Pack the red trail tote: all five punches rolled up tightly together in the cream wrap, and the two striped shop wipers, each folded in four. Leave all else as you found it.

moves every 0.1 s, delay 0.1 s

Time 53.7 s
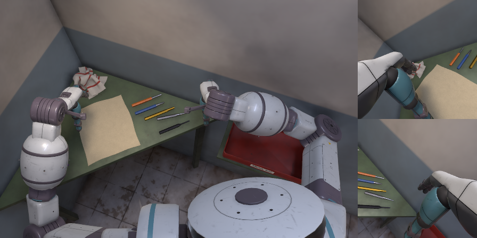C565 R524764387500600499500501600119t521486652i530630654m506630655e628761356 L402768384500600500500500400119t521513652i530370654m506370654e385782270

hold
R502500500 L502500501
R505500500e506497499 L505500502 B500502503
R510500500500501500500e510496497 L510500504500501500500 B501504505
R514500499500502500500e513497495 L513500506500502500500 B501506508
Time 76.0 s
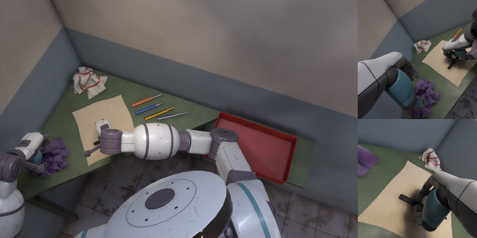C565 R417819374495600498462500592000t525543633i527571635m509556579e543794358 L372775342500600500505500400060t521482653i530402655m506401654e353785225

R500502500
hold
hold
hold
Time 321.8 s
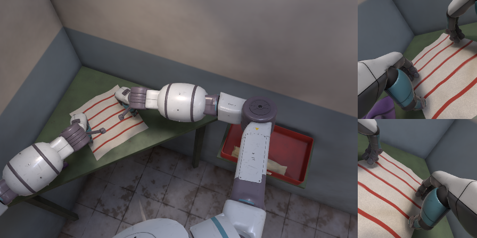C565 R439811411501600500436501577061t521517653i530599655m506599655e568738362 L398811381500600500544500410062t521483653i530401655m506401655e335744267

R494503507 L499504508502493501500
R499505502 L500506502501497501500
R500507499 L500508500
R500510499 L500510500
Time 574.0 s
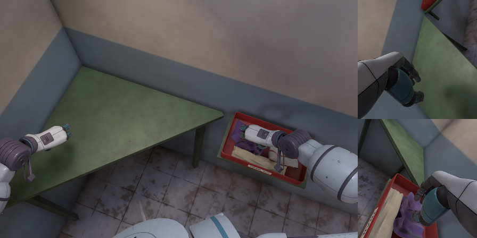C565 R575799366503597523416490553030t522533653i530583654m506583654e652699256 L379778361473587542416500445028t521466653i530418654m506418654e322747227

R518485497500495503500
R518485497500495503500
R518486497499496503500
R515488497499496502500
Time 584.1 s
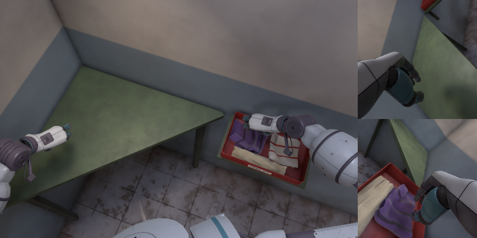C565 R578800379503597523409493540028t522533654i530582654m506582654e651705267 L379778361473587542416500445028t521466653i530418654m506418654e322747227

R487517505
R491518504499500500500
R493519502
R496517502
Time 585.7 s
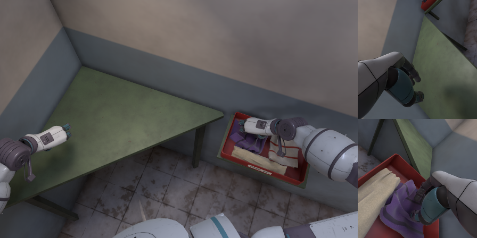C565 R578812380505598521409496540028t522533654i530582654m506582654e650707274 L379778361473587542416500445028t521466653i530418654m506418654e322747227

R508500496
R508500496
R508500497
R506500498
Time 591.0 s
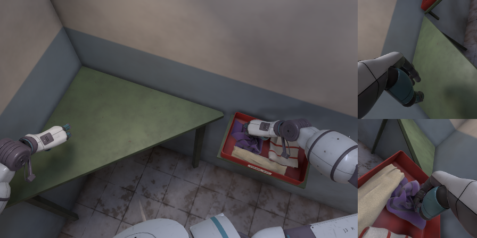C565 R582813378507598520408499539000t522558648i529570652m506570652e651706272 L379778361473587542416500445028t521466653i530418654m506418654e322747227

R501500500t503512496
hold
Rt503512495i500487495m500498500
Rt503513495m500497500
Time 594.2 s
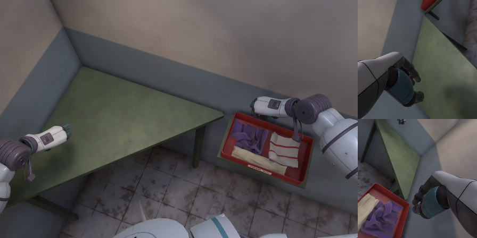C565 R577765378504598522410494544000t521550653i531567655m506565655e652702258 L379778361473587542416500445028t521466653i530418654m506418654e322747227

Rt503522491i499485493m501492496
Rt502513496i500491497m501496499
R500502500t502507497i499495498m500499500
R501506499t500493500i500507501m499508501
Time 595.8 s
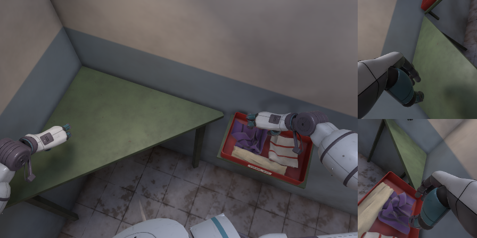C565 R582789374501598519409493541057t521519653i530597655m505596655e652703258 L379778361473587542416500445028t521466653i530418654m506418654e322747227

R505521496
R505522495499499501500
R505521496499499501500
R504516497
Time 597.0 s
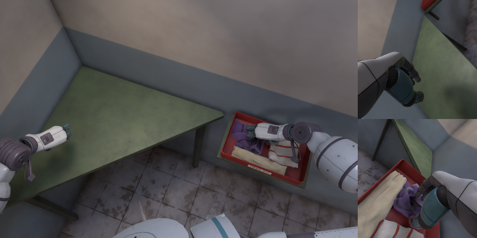C565 R585809371500598517408493539057t521519653i530597655m505596655e652707262 L379778361473587542416500445028t521466653i530418654m506418654e322747227

R500512500
R500507500
hold
hold
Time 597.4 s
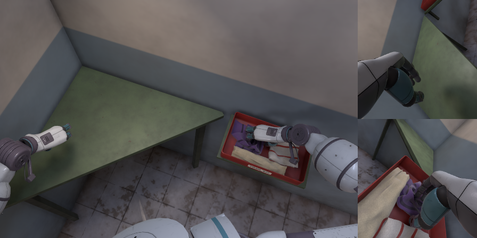C565 R585813371500598518408493539057t521519653i530597655m505596655e652708264 L379778361473587542416500445028t521466653i530418654m506418654e322747227

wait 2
R500503500
R500505500t500502500i500498500m500498500
R500504500m500499500
R500502500t501509499i500494499m500497499
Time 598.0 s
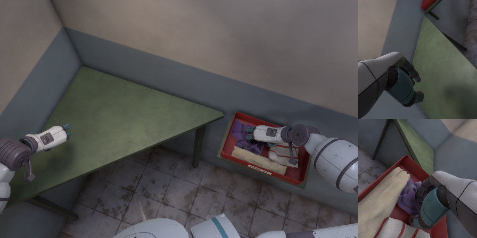C565 R585814371500598517408493539055t521520653i530596655m505595655e652708264 L379778361473587542416500445028t521466653i530418654m506418654e322747227

Rt500502500i500498500m500499500
Rt500504500i500497500m500498500
Rt500507499i500494499m500496499
Rt501515497i500489498m500493498
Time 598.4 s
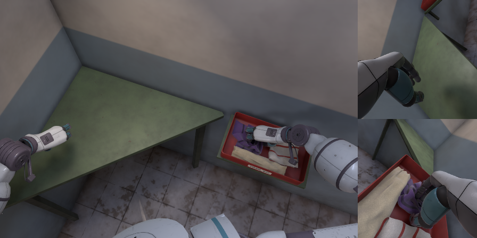C565 R585814371499598518408493539047t522525653i530592655m505593654e652708264 L379778361473587542416500445028t521466653i530418654m506418654e322747227

Rt502521495i500485497m501491498
Rt501519496i500487498m501492499
Rt501514497i500490498m500493499
Ri500493499m500494500
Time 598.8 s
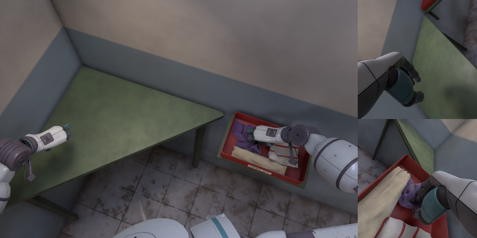C565 R585814371500598518408493539013t523546649i530577652m506583652e652708264 L379778361473587542416500445028t521466653i530418654m506418654e322747227

Rt500504500m500495500
Rt500501501m500496500
Rt500503500i500495500m500495500
hold
Rt500506499i500493499m500494499
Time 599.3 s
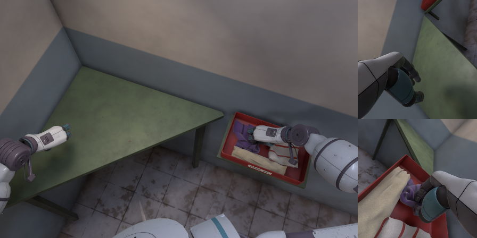C565 R585814371500598518408493539006t523549649i530573652m506578653e652708264 L379778361473587542416500445028t521466653i530418654m506418654e322747227

Rt500509498i500492498m500493499
R500501500t501512496i499491497m500493498
Rt501515495i499488496m500491497
Rt501514495
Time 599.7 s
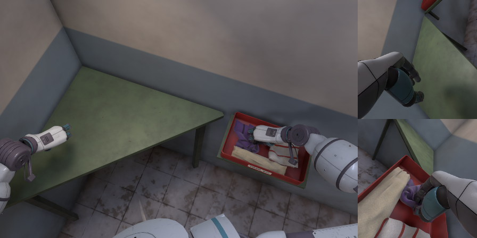C565 R585814371500598518408493539004t523549650i530572653m506575654e652708264 L379778361473587542416500445028t521466653i530418654m506418654e322747227

Rt501515495
Rt501516494i500486495m501492497
Rt501517494
Ri500485495
hold
Rt501518493m500492497
Ri499484494
hold
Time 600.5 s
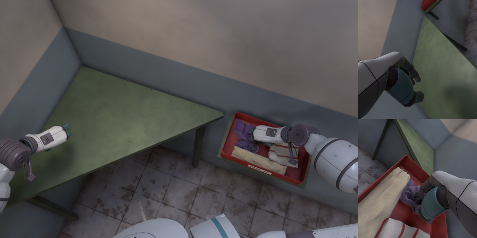C565 R585814371500598518408493538002t523550651i530572654m505572653e652708264 L379778361473587542416500445028t521466653i530418654m506418654e322747227

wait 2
R501501501t501519493
R501495501
R500489501
R498480500i500483494m501493498
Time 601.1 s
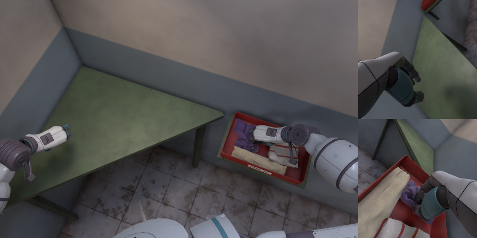C565 R585813371500598518408493538001t523550651i529572654m505571653e652708264 L379778361473587542416500445028t521466653i530418654m506418654e322747227

R498473500t501519492e501497489
R498469500t501520492m501492497e501497488
R497470501i500482493e500497492
R497471501e500496493
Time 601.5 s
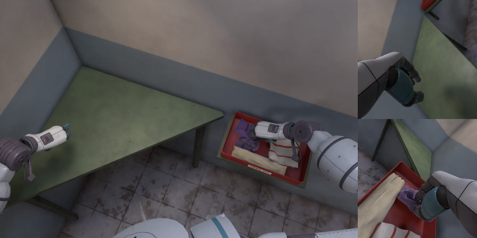C565 R584803371500598518408493539001t523549651i529572654m506570654e652706260 L379778361473587542416500445028t521466653i530418654m506418654e322747227

R497471501e500497493
R495470503
R493471504500501500500
R492471505
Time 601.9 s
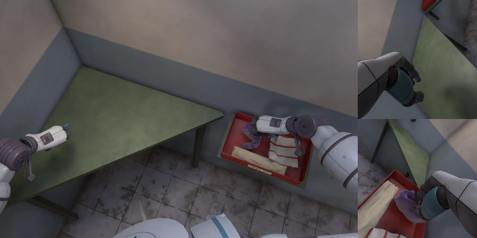C565 R583790372500598518408493538001t523549651i529572654m506570654e652704257 L379778361473587542416500445028t521466653i530418654m506418654e322747227

R492472504500502500500
R492472504501502500500
R492472504
R492471505501501501500e500502500
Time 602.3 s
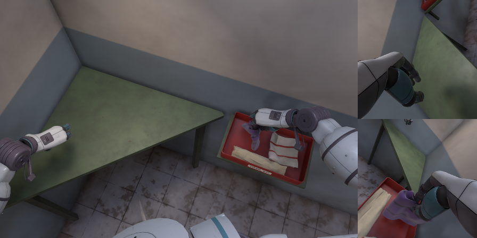C565 R579777373500598518409493541001t523549651i529572654m506570654e652702256 L379778361473587542416500445028t521466653i530418654m506418654e322747227

R492473505
R493477504500501500500
R495484503500501500500
R497492501
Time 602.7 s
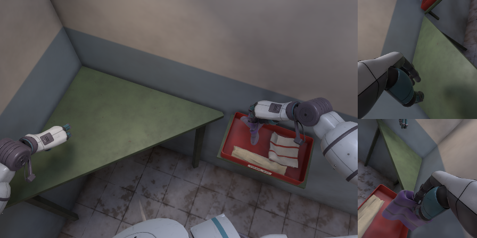C565 R576767375500598519409492542001t523549651i529572654m506570654e652702257 L379778361473587542416500445028t521466653i530418654m506418654e322748227

R499497500
hold
hold
hold
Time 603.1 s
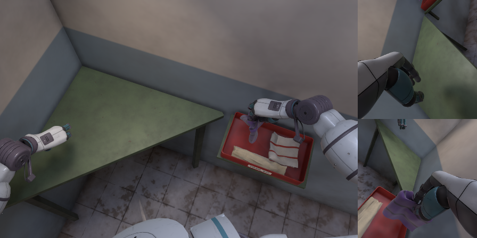C565 R575765375500598519410492542001t523549651i529572654m506570654e652702257 L379778361473587542416500445028t521466653i530418654m506418654e322748227

hold
hold
hold
hold
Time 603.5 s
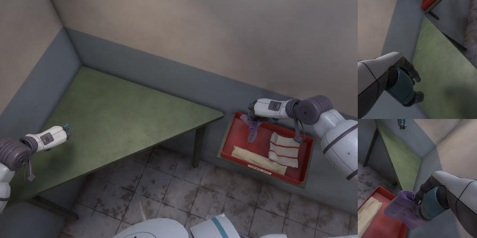C565 R575765375500598519410492542001t523549651i529572654m506570654e652702257 L379778361473587542416500445028t521466653i530418654m506418654e322748227

hold
hold
R494495503500501500500
R486490507500502500500
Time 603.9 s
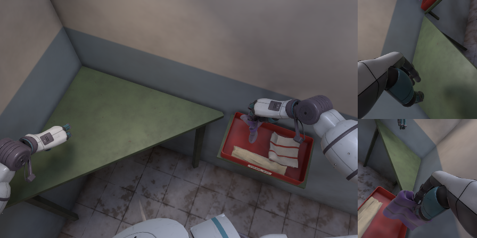C565 R575765375500598519410492542001t523549651i529572654m506570654e652702257 L379778361473587542416500445028t521466653i530418654m506418654e322748227

R476483511501503500500
R470479513501503500500
R467476514501503501500
R466478514500503501500
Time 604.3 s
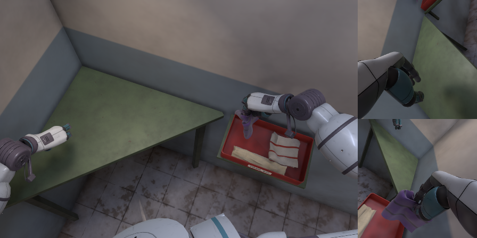C565 R567759379501598519411492546001t523549651i529572654m506570654e651702264 L379778361473587542416500445028t521466653i530418654m506418654e322748227

R464484513499503501500
R461491511
R459494510498501501500
R458495510498501501500
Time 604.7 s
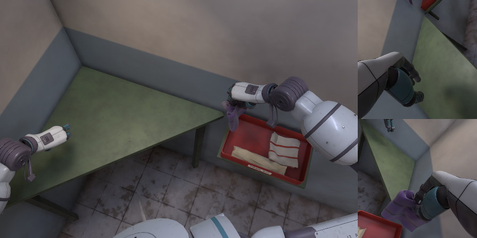C565 R552752384500598518413491549001t523549651i529572654m506570654e649704278 L379778361473587542416500445028t521466653i530418654m506418654e322747227

R458495509498500501500
R458496509498500501500
R459495509498501501500
R459495509497501500500
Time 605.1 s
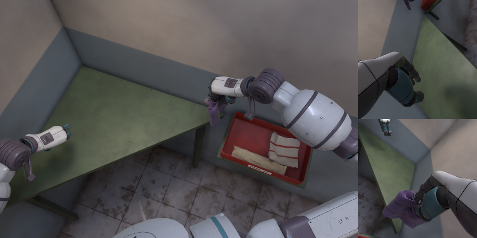C565 R535750388500599514414492550001t523549651i529572654m506570654e644708295 L379778361473587542416500445028t521466653i530418654m506418654e322747227

R458495510497500501500
R458495509497500501500e477510542
R458495506496503503500e477507537
R459495503493505505500e478506533
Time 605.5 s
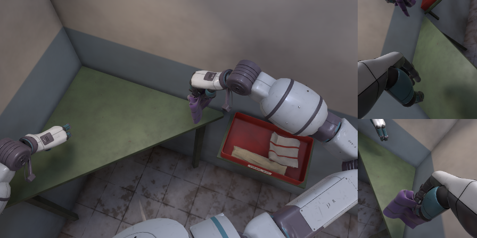C565 R517748391499600509414494551001t523549651i529572654m506570654e635714312 L379778361473587542416500445028t521466653i530418654m506418654e322747227

R459497501491506506500e478507531
R459496501490506506500
R459497501490506507500
R459497501490507507500
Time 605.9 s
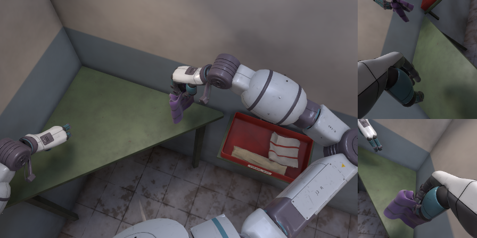C565 R500746391492600497419495558001t523549651i529572654m506570654e625716326 L379778361473587542416500445028t521466653i530418654m506418654e322747227

R459497500490507507500
R459497500490507507500
R459497499490506507500e473504524
R459497500490506507500e474504522
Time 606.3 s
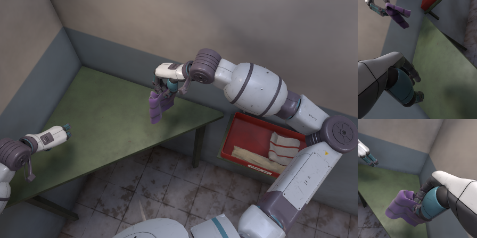C565 R480745391481596482426498567001t522549651i529571654m506570654e612720340 L379778361473587542416500445028t521466653i530418654m506418654e322747227

R462498500490506509500e479506517
R464501500490506511500e484509512
R466501500491505512500
R466499499491505513500
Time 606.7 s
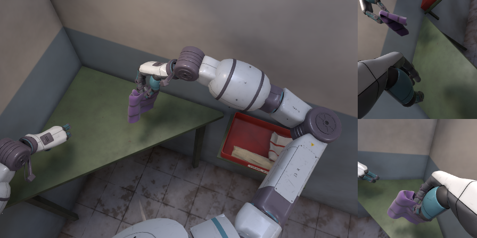C565 R465744390469591471431500573001t522549651i529571654m506570654e605722345 L379778361473587542416500445028t521466653i530418654m506418654e322748227

R466501499491505513500
R466501500491505513500
R465501499491505512500
R465502499491506512500e484513508
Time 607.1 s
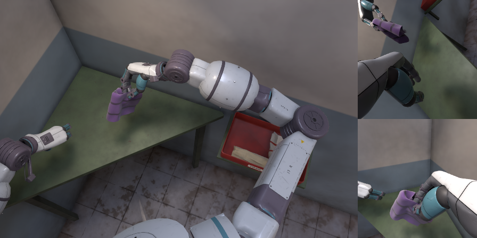C565 R450743389452579462436499577001t522549651i529571654m506570654e599728349 L379778361473587542416500445028t521466653i530418654m506418654e322747227

R465502499491506513500e483513508
R467501499491505513500e484514507
R473501499492504510500
R480501499494503507500
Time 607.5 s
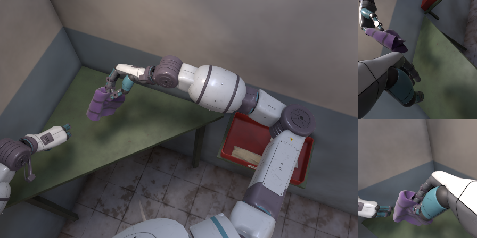C565 R435743389437564456443499582001t522549651i529571654m506570654e592733352 L379778361473587542416500445028t521466653i530418654m506418654e322747227

R489500500497502504500
hold
R500500500500501501500
hold
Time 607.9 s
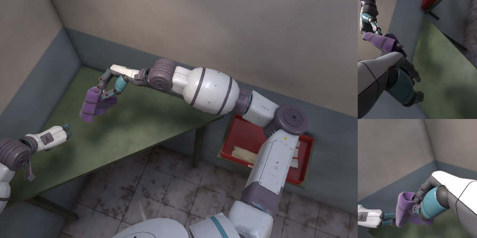C565 R429743389432558455445500583001t522549651i529571654m506570654e589736354 L379778361473587542416500445028t521466653i530418654m506418654e322747227

hold
hold
R500500500
hold
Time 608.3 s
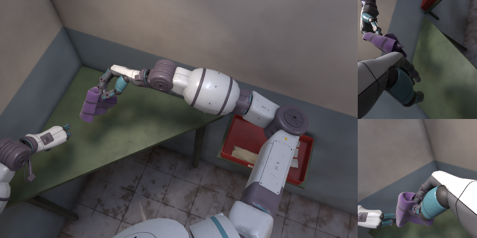C565 R429743389431557455445500584001t522549651i529571654m506570654e589736353 L379778361473587542416500445028t521466653i530418654m506418654e322747227

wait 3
R501501501499500501500 L509492498499496493500t500502500i500497500m500497500
R501502501498500503500 L518482496497493485500
R502503502497500505500 L526475494497492481500t500505500i500495500m500495500
R502503502497500506500 L528474494497491481500m500496500
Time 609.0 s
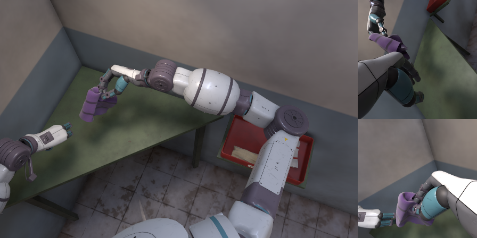C565 R430743389431556454445500584001t522549651i529571654m506570654e589737353 L383774360480590539419508441032t521468653i530416654m506416654e322748227

R502504502496500506500 L520482498497491481500
R502504502496500506500 L509491502497492481500
R501505503496500506500 L502497504497492481500
R501505503496500507500 L501498504497491481500
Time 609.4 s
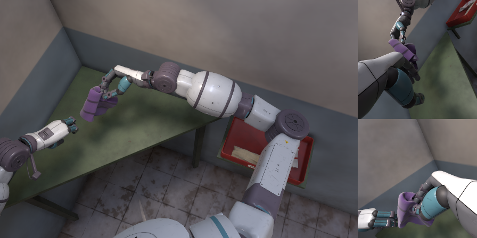C565 R430744390426547452445500584001t522549651i529571654m506570654e591741351 L392767359500594534432525431039t521472653i530412654m505412654e322749227

R502505503496500507500 L501497504497491481500
R503505503496500507500 L502498503497491482500
R502504502495500506500 L502497503497491482500
R501504502495500506500 L502498503497491481500e501505491
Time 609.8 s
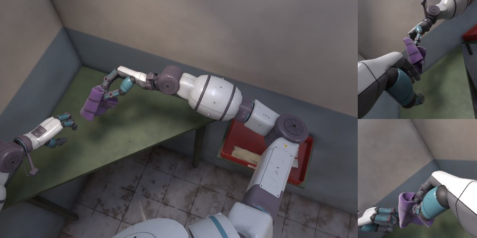C565 R431746391422537449445500584001t522549651i529571654m506570654e591747349 L394766360522593531450538422039t521472653i530412654m505412654e323752223

R501504502496500507500 L501498504497491481500
R502505502496500507500 L501499503497492482500
R502505502496500506500 L502499503497492482500
R502505503496500506500 L502499503497491481500
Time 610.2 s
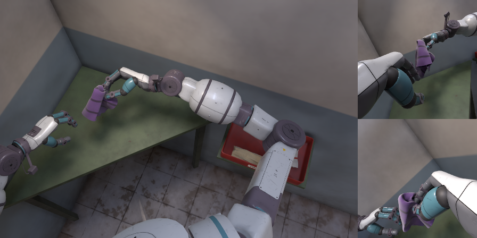C565 R431747392419527447445500584001t522549651i529571654m506570654e591754346 L395764361542585531471545415039t521472653i530412654m505412654e323755220

R501504502496500506500 L502499503498491481500
R501503501497500504500 L502499503498491481500
L503499502497491481500
L503499502497491482500
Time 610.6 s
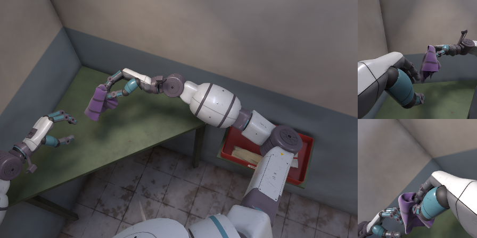C565 R432748392418518446445500584001t522549651i529571654m506570654e590760344 L397763363559573534495546411039t521472653i530412654m505412654e325759216

R500501500 L503499502497491482500
L504499502497491481500
L504500502497491481500
L504499503497491482500
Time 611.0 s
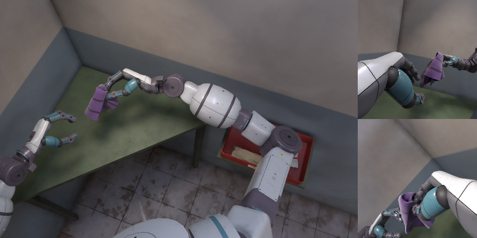C565 R432749392418518446445500584001t522549651i529571654m506570654e590760344 L398762364572557540518540410039t521472653i530412654m505412654e326763213

L504499503497491482500
L505500502497491481500
L505500502497491481500
L505499502497492482500
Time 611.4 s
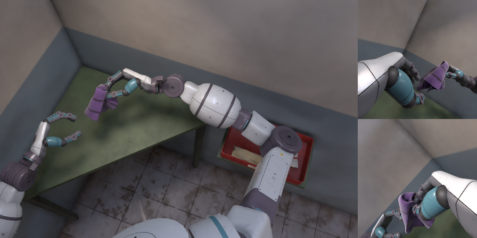C565 R432749392418518446445500584001t522549651i529571654m506570654e590760344 L400761365580538547539528412039t521472653i530412654m505412654e331773211

L505499503497491482500
L505499503497491481500
L505500502497491481500
L504500501498491483500
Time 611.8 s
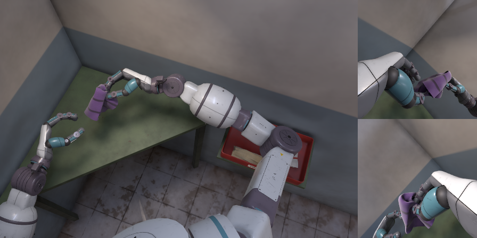C565 R432749392418518446445500584001t522549651i529571654m506570654e590760344 L402760366581519556554512417039t521472653i530412654m506412654e345793210

L502501500499494489500
L501500500
hold
hold
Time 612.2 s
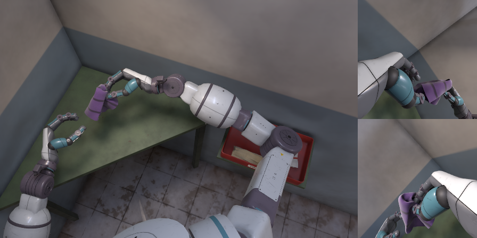C565 R432748392418518446445500584001t522549651i529571654m506570654e590760344 L403759367578507562562500422039t521472653i530412654m506412654e359805210

hold
hold
hold
hold
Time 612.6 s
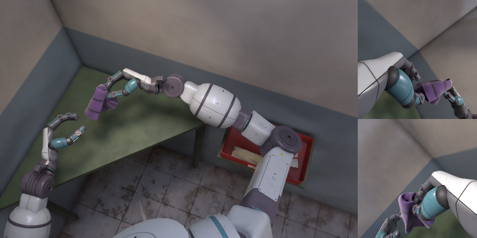C565 R432749392418518446445500584001t522549651i529571654m506570654e590760344 L403760367578507562562500422039t521472653i530412654m506412654e359805210

hold
hold
L502502501501499499500m500501500
L503505501504499497500t500499500m500502500
L505509502507499495500t501498500m501500500
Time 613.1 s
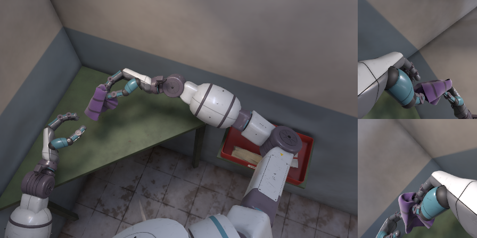C565 R432749392418518446445500584001t522549651i529571654m506570654e590760344 L403760367578505563563501422039t521472653i530412654m506412654e360806210

L507511503509498494500t501493499i500503500m500501500
L508512503510497494500t500498500i500502500m500502500
L508513503510497494500t500498500i500501500m500501500
L508512504510498494500t501491498i500505499m500504499
